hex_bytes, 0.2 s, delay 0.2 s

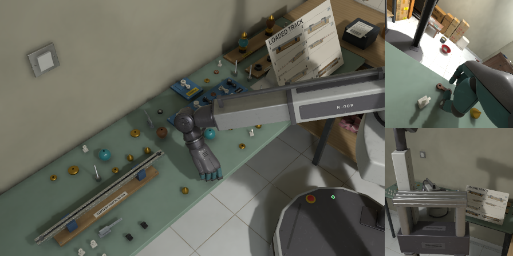R 58 1190 846, 1 100 0, 62 0 -79, 6, tips 18 30 104, 18 65 104, 6 37 87, -8 32 78, -18 32 71. Base. Camera 1203, 0 74 67, 100 0 0

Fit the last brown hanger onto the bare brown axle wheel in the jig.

802801820800800800F05800800800800800800800800800800800800800800800800800800
